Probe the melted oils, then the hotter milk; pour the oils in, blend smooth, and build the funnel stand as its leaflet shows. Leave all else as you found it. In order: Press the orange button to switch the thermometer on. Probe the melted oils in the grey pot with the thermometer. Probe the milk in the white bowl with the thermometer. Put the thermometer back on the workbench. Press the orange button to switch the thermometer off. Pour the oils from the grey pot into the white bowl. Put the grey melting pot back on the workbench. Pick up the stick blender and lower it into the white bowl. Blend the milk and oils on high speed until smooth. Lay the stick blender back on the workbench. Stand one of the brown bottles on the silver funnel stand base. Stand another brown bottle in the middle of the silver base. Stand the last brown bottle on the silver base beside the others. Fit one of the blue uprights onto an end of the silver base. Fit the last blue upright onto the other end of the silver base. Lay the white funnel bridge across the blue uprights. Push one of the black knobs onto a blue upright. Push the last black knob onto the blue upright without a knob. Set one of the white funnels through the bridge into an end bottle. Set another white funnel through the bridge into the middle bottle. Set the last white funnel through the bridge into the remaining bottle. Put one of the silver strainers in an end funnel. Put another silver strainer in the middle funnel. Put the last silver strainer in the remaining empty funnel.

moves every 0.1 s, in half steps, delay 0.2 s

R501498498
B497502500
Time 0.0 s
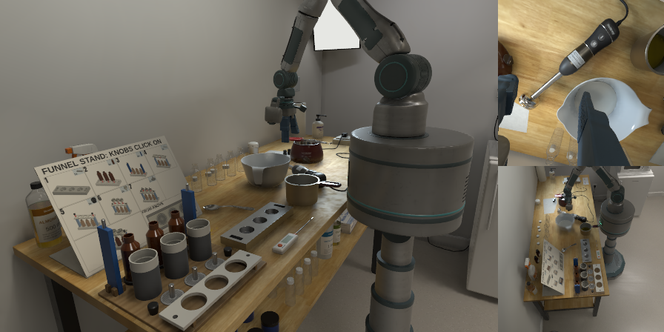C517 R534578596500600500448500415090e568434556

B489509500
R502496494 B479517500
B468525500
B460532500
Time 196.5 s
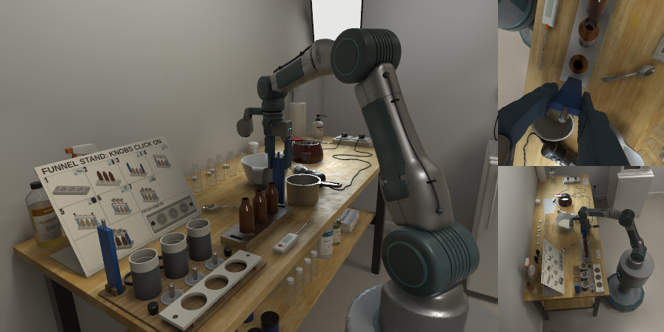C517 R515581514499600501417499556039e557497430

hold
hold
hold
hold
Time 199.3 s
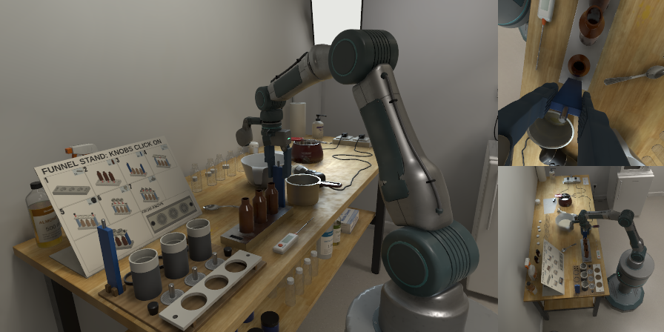C517 R515588513502600503417500556039e556497431

hold
hold
hold
hold
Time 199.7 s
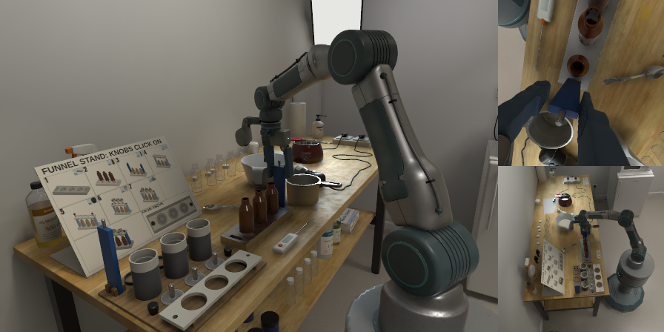C517 R515588513502600502417500556051e556497431

hold
hold
hold
hold
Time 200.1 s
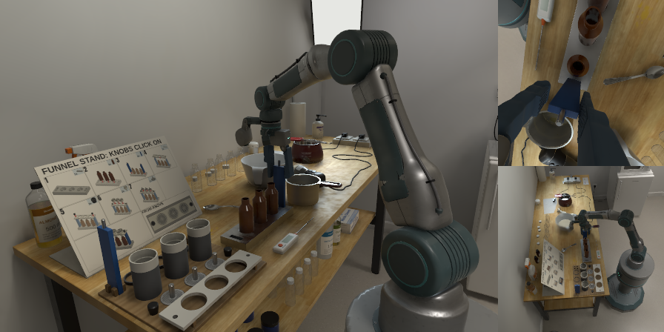C517 R515588513502600502417500556051e556497431

R498474499
R496448499
R492422491
R485416481
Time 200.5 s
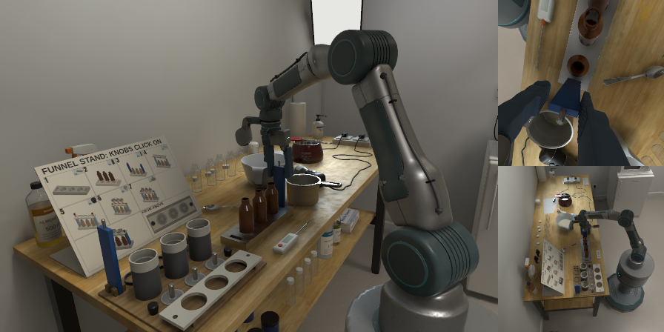C517 R515586514502600502417500556051e556497431

R458440456
R432476431
R418496417
R419496415499500502500
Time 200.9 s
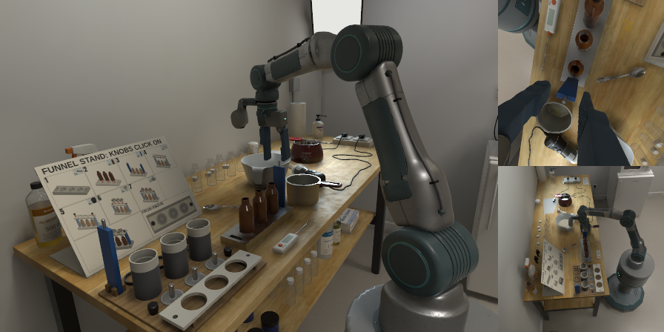C517 R510571510502600503417500556051e556495426

R420496416
R419494415499500502503
R419494415499500502503
R419496415
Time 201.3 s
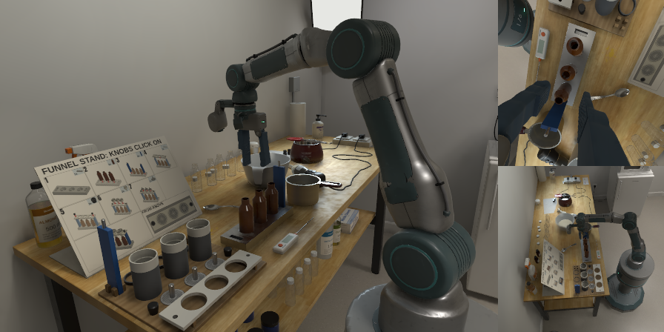C517 R493571493502600503417500556051e552494419

R418496417
R418496417
R419496418
R420496416
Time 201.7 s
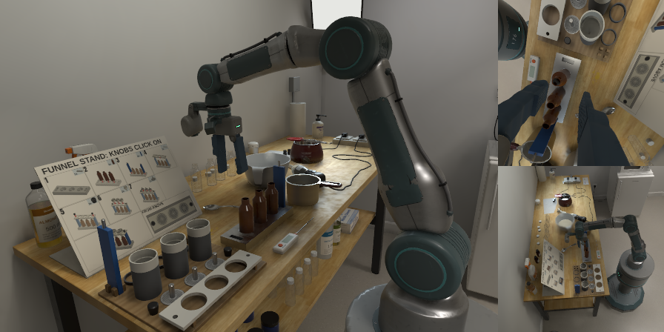C517 R475570476502600502417500556054e547494414

R419496418
R419496418
R419496418498498503500
R419496418
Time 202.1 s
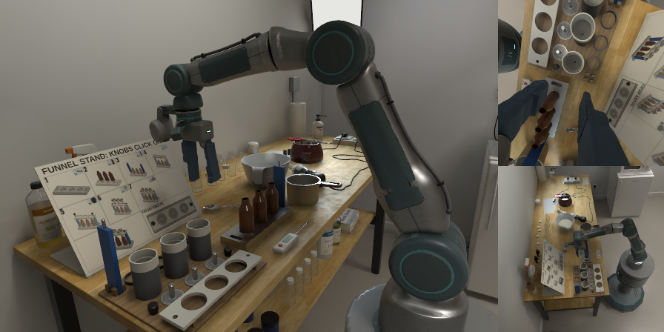C517 R458570459502600503417500556054e539496411

R421496419
R421496419
R419496418
R419496418
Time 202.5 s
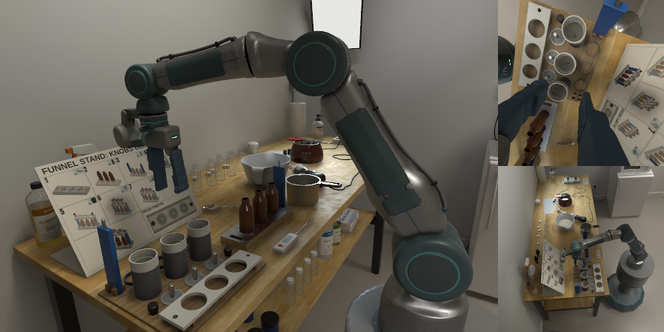C517 R440569442501600502417500555054e529500407

R421496419
R427496424
R441496439
R458496456
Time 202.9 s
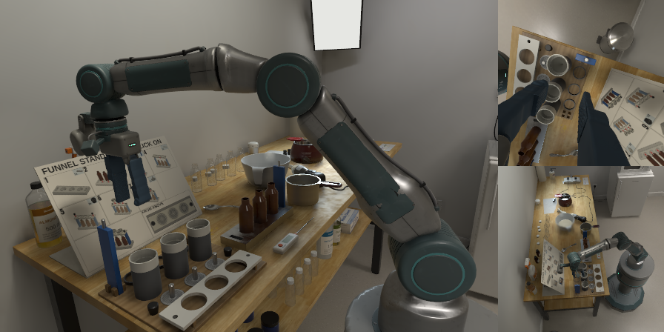C517 R423569425501600502417500555054e515509402

R478496476
R493496492
R500498500
R503498500499500502500
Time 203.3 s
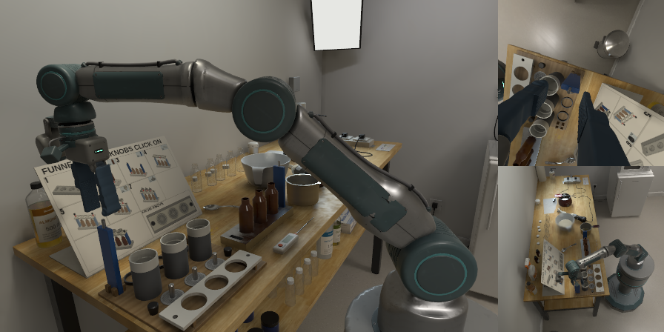C517 R413569414501600502417500555054e505517399

hold
R504496501
hold
hold
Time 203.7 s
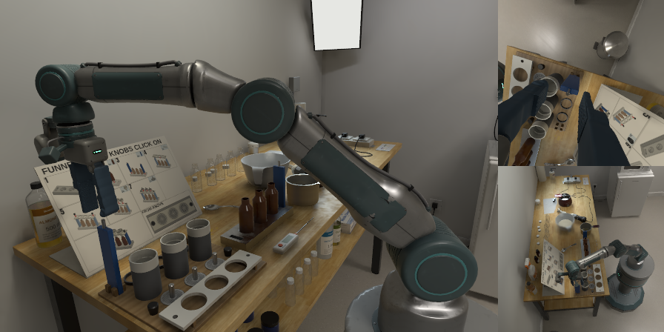C517 R412569414500600501417500555054e505517399

R505498504
R506498505
R506496505
hold
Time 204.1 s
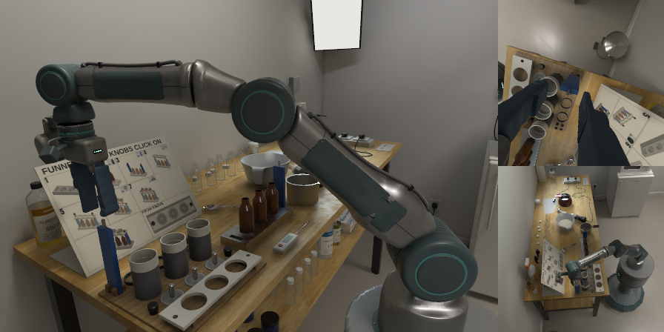C517 R412569414500600501417500555054e505517399

hold
hold
R504518501
R506538499
